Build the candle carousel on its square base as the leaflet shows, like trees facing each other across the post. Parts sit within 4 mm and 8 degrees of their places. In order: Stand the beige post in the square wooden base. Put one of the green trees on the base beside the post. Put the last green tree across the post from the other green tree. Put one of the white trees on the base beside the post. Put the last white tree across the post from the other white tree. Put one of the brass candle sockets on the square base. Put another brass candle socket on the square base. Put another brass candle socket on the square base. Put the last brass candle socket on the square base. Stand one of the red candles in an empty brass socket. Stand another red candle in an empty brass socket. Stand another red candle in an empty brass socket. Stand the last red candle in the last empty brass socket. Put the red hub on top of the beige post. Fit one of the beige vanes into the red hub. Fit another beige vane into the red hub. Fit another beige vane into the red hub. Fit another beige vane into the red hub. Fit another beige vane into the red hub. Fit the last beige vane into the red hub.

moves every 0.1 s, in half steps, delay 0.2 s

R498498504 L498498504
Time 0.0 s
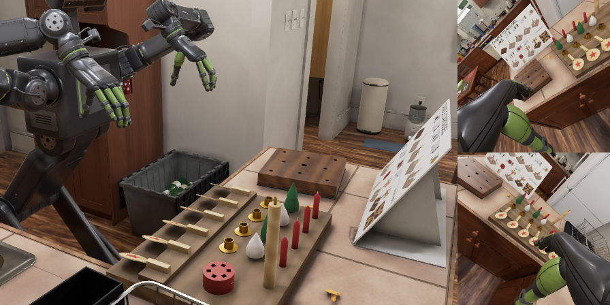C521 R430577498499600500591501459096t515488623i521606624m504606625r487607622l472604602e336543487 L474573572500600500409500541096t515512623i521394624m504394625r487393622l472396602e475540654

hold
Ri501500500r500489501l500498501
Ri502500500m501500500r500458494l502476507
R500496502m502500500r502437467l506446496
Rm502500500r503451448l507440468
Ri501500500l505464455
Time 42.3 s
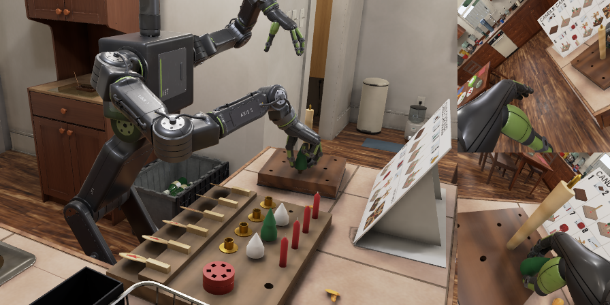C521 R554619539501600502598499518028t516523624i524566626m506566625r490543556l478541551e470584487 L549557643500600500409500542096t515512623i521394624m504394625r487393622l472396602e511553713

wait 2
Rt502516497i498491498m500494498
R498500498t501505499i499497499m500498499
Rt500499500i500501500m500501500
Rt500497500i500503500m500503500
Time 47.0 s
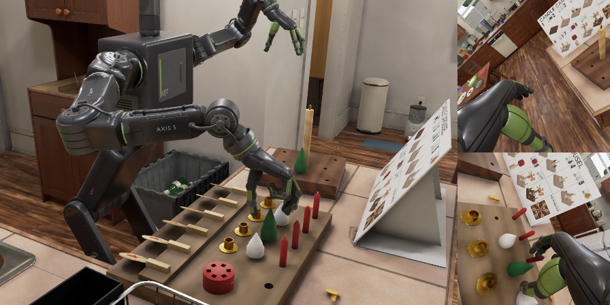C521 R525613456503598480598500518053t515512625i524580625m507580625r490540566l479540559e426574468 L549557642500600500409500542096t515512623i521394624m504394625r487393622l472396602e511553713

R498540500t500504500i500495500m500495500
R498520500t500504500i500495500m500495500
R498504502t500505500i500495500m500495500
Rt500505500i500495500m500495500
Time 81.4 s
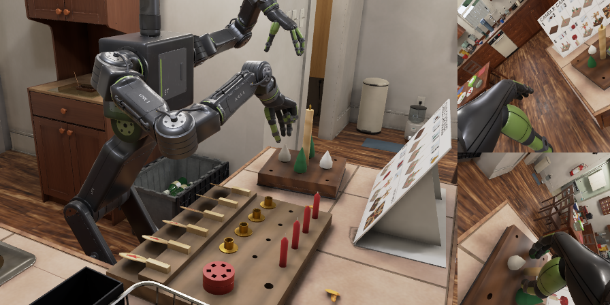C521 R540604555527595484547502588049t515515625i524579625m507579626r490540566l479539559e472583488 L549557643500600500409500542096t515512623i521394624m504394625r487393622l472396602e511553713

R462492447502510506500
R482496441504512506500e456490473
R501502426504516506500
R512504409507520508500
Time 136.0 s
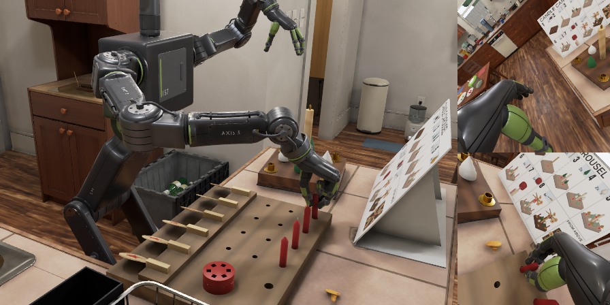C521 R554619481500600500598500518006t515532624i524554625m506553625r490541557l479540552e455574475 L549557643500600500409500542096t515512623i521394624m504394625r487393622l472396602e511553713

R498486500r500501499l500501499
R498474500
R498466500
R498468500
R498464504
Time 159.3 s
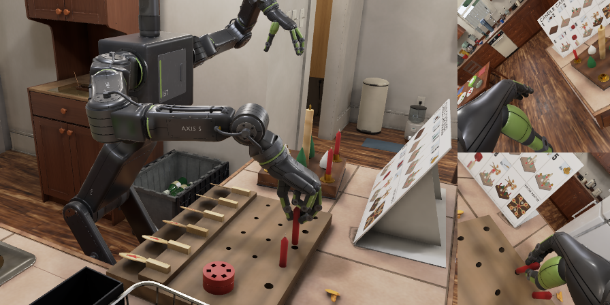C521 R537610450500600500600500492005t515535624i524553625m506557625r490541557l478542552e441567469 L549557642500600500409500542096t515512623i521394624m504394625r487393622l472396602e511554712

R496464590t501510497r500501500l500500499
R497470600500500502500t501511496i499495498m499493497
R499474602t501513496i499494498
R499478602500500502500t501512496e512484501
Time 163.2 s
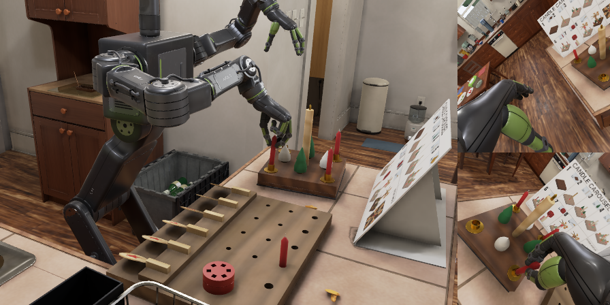C521 R534606542497600497600503492004t515536624i524552625m506557625r490543556l478542551e468563481 L549557643500600500409500542096t515512623i521394624m504394625r487393622l472396602e511553713

R498504498t500509497i499497498
R498512498t499507498i500498499m500494497
R498514498
R498512500
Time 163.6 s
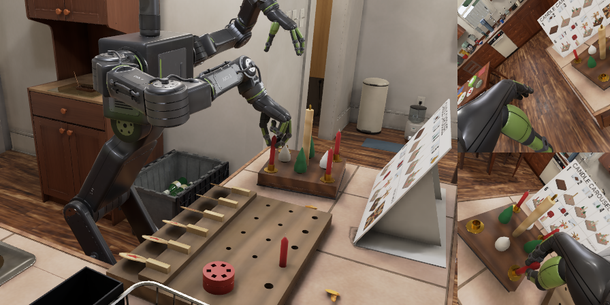C521 R534606542497600497600503492004t515536624i523552625m506557625r490543556l478542551e468563481 L549557643500600500409500542096t515512623i521394624m504394625r487393622l472396602e511553713

R496506500
hold
R498498498t500509497i499498499m500493497
R498498498
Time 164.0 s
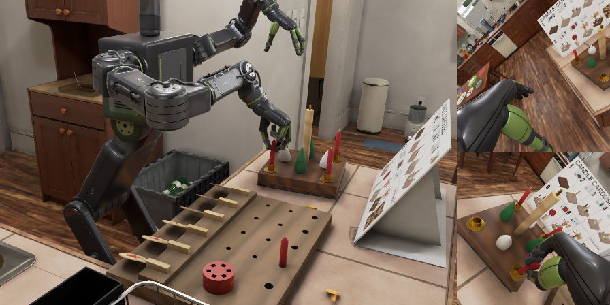C521 R534609542497600497600503492005t514535624i524552625m506557625r490543556l478542551e468565481 L549557643500600500409500542096t515512623i521394624m504394625r487393622l472396602e511553713

Rt500507498m500495497
Rt500502500i500499500m500498499
R498500498t500499500i500501500m500501500
Rt500497500i500503500m500503500
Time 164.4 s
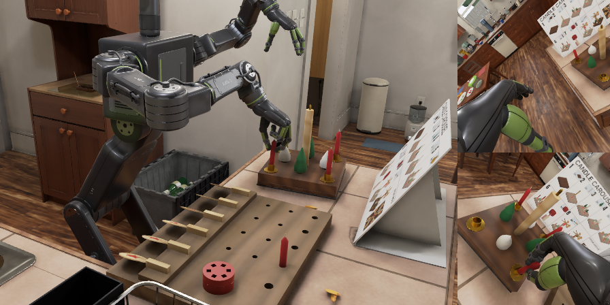C521 R534609542497600497600503492005t514535624i524553625m506558625r490543556l478542551e468565481 L549557643500600500409500542096t515512623i521394624m504394625r487393622l472396602e511553713

Rt500495500i500505500m500505500
Rt501486500i500517500m500513500r500499502l501499504
Rt501490500i500516500m500511500r500498506l500499503
Rt501495500i500511500m500506500r500499504l501498505
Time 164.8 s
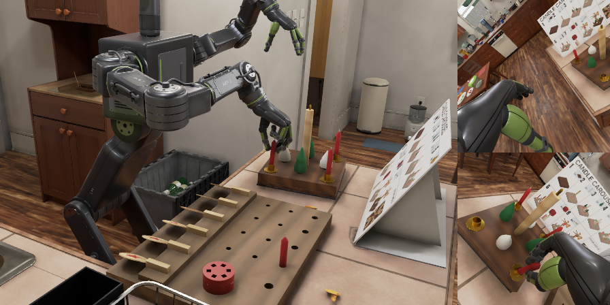C521 R534609542497600497600503492011t514532624i524556625m506561625r490543556l478542551e468565481 L549557643500600500409500542096t515512623i521394624m504394625r487393622l472396602e511553713

R496498500i500503500l500499503
Rr500500502
R496494500l500500502
R498480498r500500502
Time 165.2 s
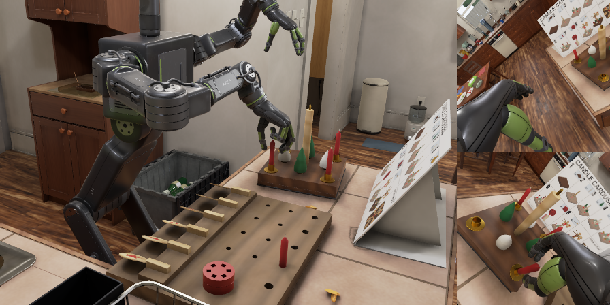C521 R534610542497600497600503492033t515523624i524571625m506571625r490541561l478539556e468565481 L549557643500600500409500542096t515512623i521394624m504394625r487393622l472396602e511553713

R498464498r500500502l501500502
R496454498r500500502
R495452492r500500502l501500502e498472500
R496458474500502500500e483474489
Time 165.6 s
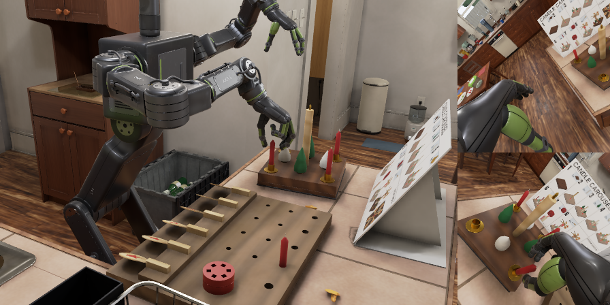C521 R534606542497600497600503492033t515523624i524571625m506571625r490541563l478539558e468563481 L549557643500600500409500542096t515512623i521394624m504394625r487393622l472396602e511553713

R495466452r500499501
R493474426502502500500r500499501
R489482407502504500500
R489488397500504498500
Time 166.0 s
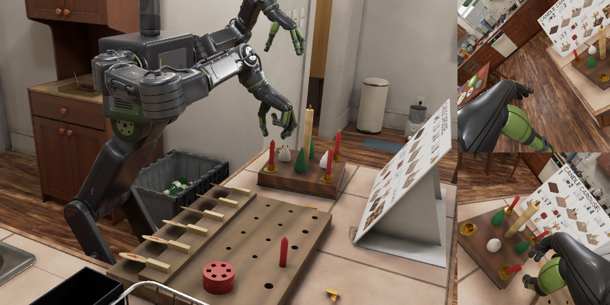C521 R534597537497600497600503491033t515523624i524571625m506571625r490541565l479539560e464558479 L549557643500600500409500542096t515512623i521394624m504394625r487393622l472396602e511553713

R488494393500504498500
R490496392e434502479
R490498392502504498500
R490500394
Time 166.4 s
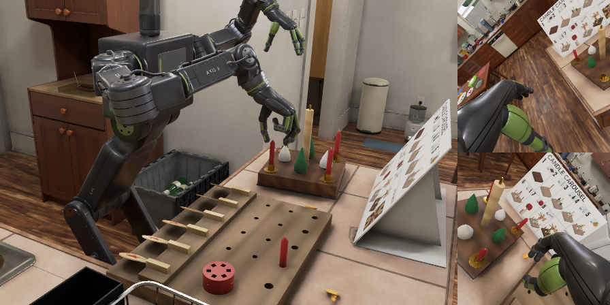C521 R533595515498600497599502489033t515523624i524571625m506571625r490540566l479539560e450559472 L549557642500600500409500542096t515512623i521394624m504394625r487393622l472396602e511553713

R488504395500504500500
R490504392500504500500
R490506392500504498500
R488508395500504498500e473504494
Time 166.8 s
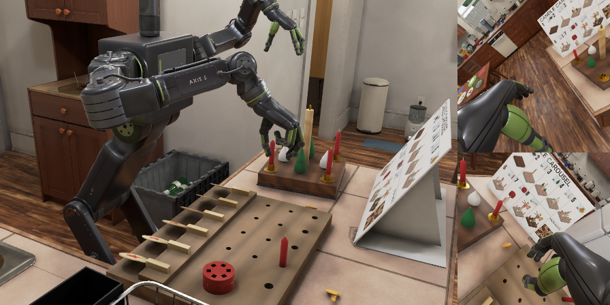C521 R532595492498600499599502486033t515523624i524571625m506571625r490540566l479539560e438561469 L549557643500600500409500542096t515512623i521394624m504394625r487393622l472396602e511554712

R488506395500504498500e482500497
R490508394500504498500e492502499
R491514396500504498500e500508500
R491516396500504498500e506504500
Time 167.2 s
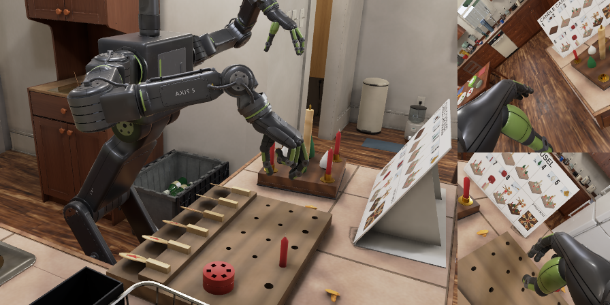C521 R531597468499600499599501483033t515523624i524571625m506571625r490540566l479539560e432562468 L549557642500600500409500542096t515512623i521394624m504394625r487393622l472396602e511553713

R489518399500504498500e516504501
R492524410500504498500
R493530426
R494530450500502500500
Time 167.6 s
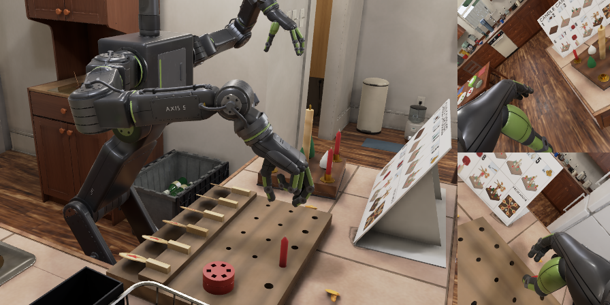C521 R530601445500600500598501481033t515523624i524571625m506571625r490540566l479539560e434563468 L549557642500600500409500542096t515512623i521394624m504394625r487393622l472396602e511553713

R496526472
R497516490
hold
R498498502
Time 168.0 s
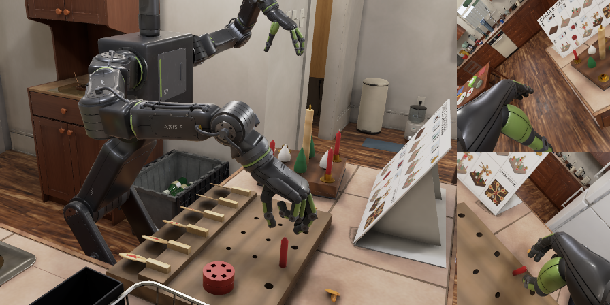C521 R529607433500600501598501479033t515523624i524571625m506571625r490540566l479539560e438566469 L549557642500600500409500542096t515512623i521394624m504394625r487393622l472396602e511553713

hold
hold
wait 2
R498498504
hold
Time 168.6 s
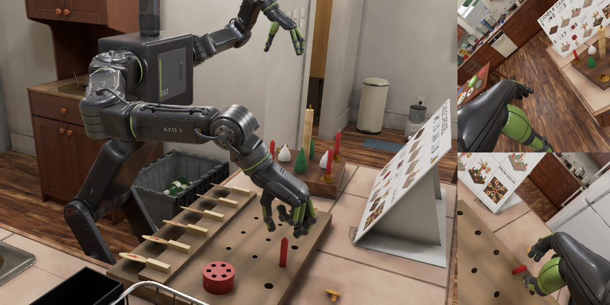C521 R529608433500600501598500479033t515523624i524571625m506571625r490540566l479539560e438566469 L549557642500600500409500542096t515512623i521394624m504394625r487393622l472396602e511553713

hold
hold
R500510502t500504500i500496500m500495500
R500524502
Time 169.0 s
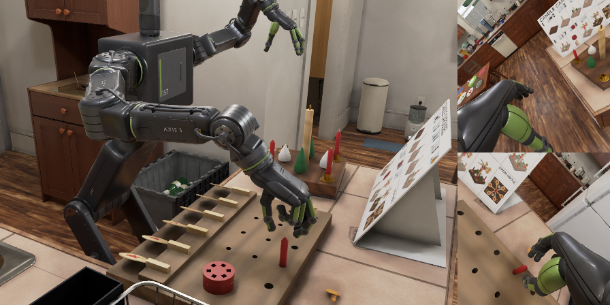C521 R529608433500600501598500479033t515523624i524571625m506571625r490540566l479539560e438566469 L549557642500600500409500542096t515512623i521394624m504394625r487393622l472396602e511553713

R498536502t500504500i500496500m500495500
R498538502t500503500i500496500m500495500
R498532502t500503500i500496500m500495500
R498522502t500503500i500496500m500494500
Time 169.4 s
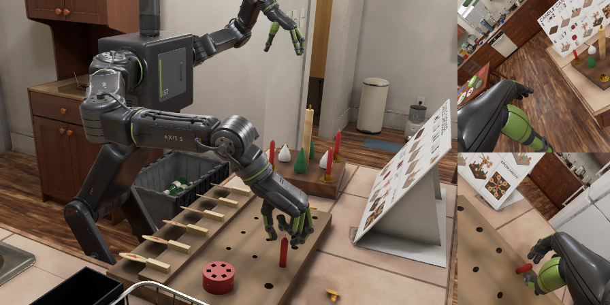C521 R529615433500600501598501479024t515527624i524566625m506565625r490540566l479539560e438568469 L549557642500600500409500542096t515512623i521394624m504394625r487393622l472396602e511553713

R498510500t500504500i500496500m500494500
Ri500496500m500494500
R498498502t500504500i500495500m500494499
Rt499504500i500495500m500494499
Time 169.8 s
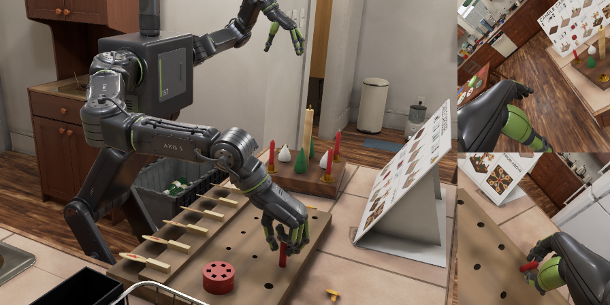C521 R529619433500600501598500479013t515531624i524561625m506558626r490540566l479539560e438570469 L549557642500600500409500542096t515512623i521394624m504394625r487393622l472396602e511553713

Rt499504500i500495500m500495500
Rt500502499i499499499m500499499
Rt501508498i499497499m500497498r500500498l500500498
Rt502513496i498495498m499495497r500500497
Rt501514496i498493498m499494497r500500497l501500497
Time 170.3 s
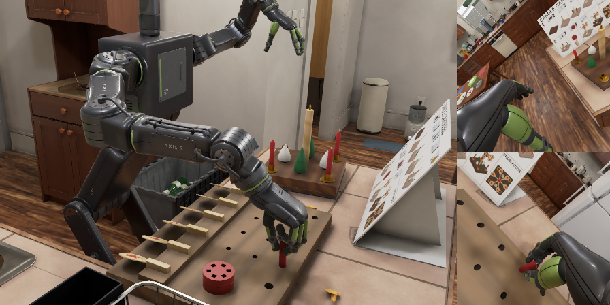C521 R529619433500600501598500479007t515533625i524557626m506553626r490540566l479539560e438570469 L549557642500600500409500542096t515512623i521394624m504394625r487393622l472396602e511553713

Rt501514496i498491497m499493497r500500497
Rt501511497m500496499r500500497l501500497
Rt501508497i499492497m500498499r500500497
R498496500i499491497r500500497l500500498
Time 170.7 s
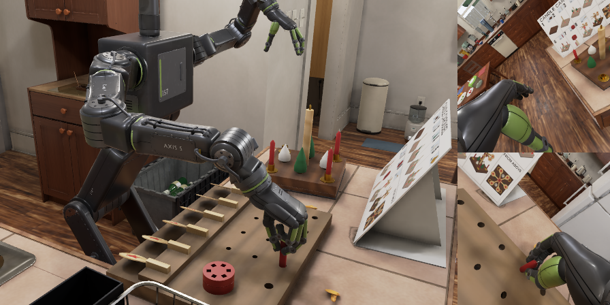C521 R529619433500600501598500479003t515536624i524558626m506551624r490540563l479539557e438570469 L549557642500600500409500542096t515512623i521394624m504394625r487393622l472396602e511553713

R498486500m501500500r500501497l500500498
R498476502i498492497l500500498
R498470502
R498466502r500501498l500501499
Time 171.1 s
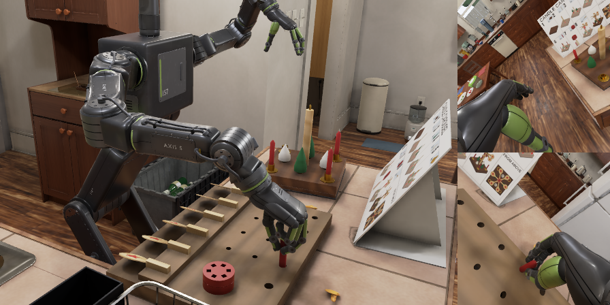C521 R529618433500600501598500479003t515536624i525558626m506550624r490540559l479539554e438570469 L549557642500600500409500542096t515512623i521394624m504394625r487393622l472396602e511553713

R500460504
R501454508
R502444524t501510497r499501499l500501499
R503436542e490472497
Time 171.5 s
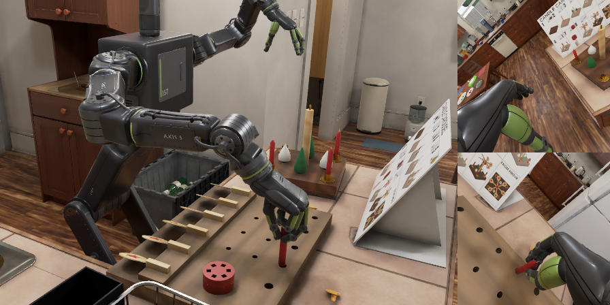C521 R529611433500600501598500479004t516535624i524558626m507550624r490541557l479540552e438568469 L549557642500600500409500542096t515512623i521394624m504394625r487393622l472396602e511553713

R509436564i498491497m499499500r499502499l500501499
R512442581t501511497
R513450593t501513496i498490496m500498499
R513458599
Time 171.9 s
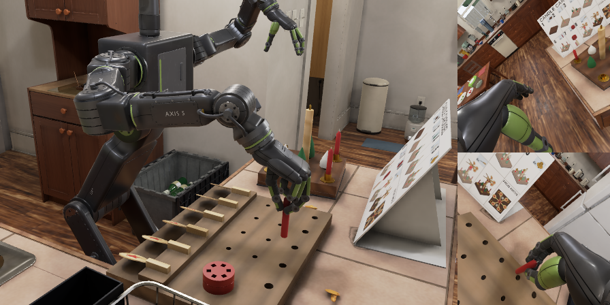C521 R530599442500600500598500479004t516536624i524558626m506550624r490543556l478541551e435563468 L549557642500600500409500542096t515512623i521394624m504394625r487393622l472396602e511553713

R513466601502500500500t501513496i497489496m500497499
R515472603e516482503
R516476605
R514480605
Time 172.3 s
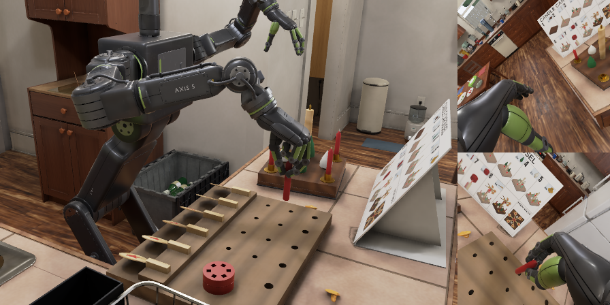C521 R533590463500600500598500479003t515536624i525558625m506550624r489543555l478542551e435560468 L549557642500600500409500542096t515512623i521394624m504394625r487393622l472396602e511553713

R514482605502500500500
R516484605
R516486605
R514488607502500502500e553486516
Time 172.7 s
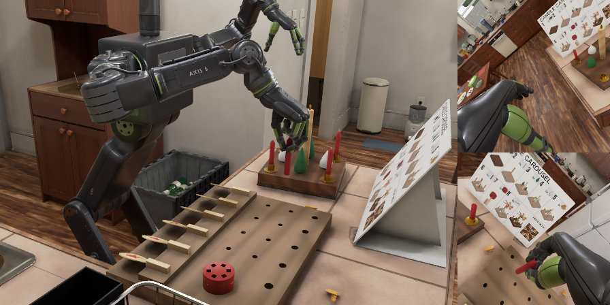C521 R536586486500600501598500479002t515536624i524558626m506549624r489543555l478542551e441557469 L549557642500600500409500542096t515512623i521394624m504394625r487393622l472396602e511553713

R514488607e556478520
R514490605502498500500
R514492605502498500500t502513496i497488496m500499500
R514496605
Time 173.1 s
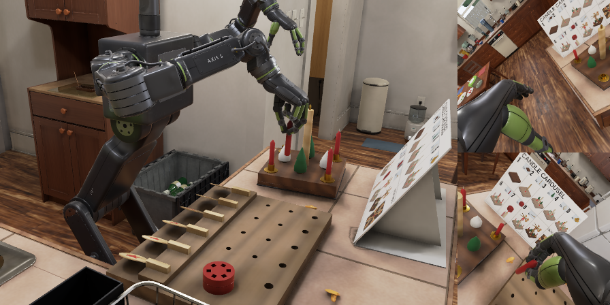C521 R539584509500600502598501478002t515536624i524558626m506549624r489543555l478542551e452554473 L549557642500600500409500542096t515512623i521394624m504394625r487393622l472396602e511553713

R514498605502500500500t501508497i498489496m500501500
R514498605t501510497
R512502605i498488496e568480553
R512506605502500500500t501509497i498490496
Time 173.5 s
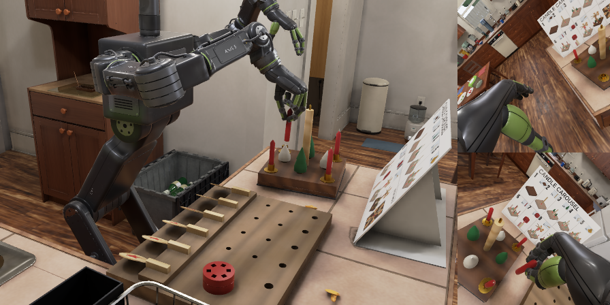C521 R542583533500600503598501479003t515536624i524558626m506550625r489543555l478542551e466551481 L549557643500600500409500542096t515512623i521394624m504394625r487393622l472396602e511553713

R513512603t502509497
R513518601
R511528595
R510538587
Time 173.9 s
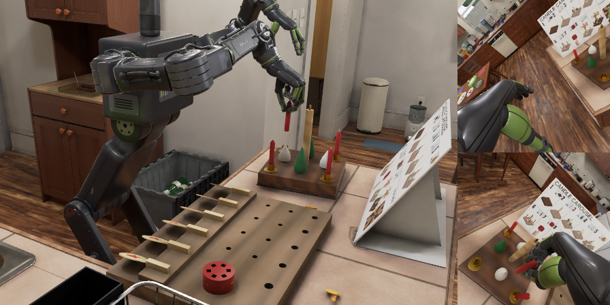C521 R545585556500600503598501479003t514536624i525557626m506551625r489543555l478542551e481548494 L549557643500600500409500542096t515512623i521394624m504394625r487393622l472396602e511553713

R507546568
R503550546e525520534
R500548524e513522517
R499538508502500498500e507520508
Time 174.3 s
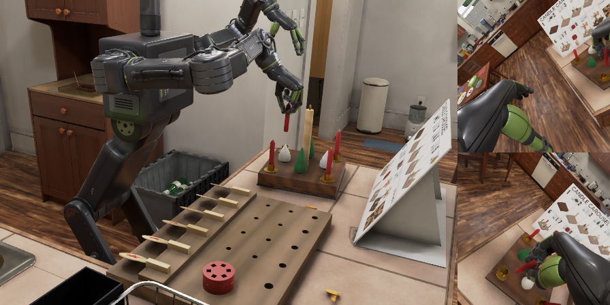C521 R547593575499600503598501479003t514536624i525557625m506551625r489543555l478542551e491551508 L549557643500600500409500542096t515512623i521394624m504394625r487393622l472396602e511553712

R498522502t504509497
hold
R496498500
hold
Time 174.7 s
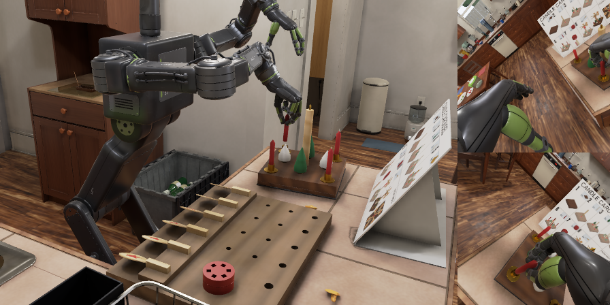C521 R547602578500600504598501479003t515536624i525557625m506551625r489543555l478542551e493555510 L549557643500600500409500542096t515512623i521394624m504394625r487393622l472396602e511553712

hold
hold
R498496496
R496496494
hold
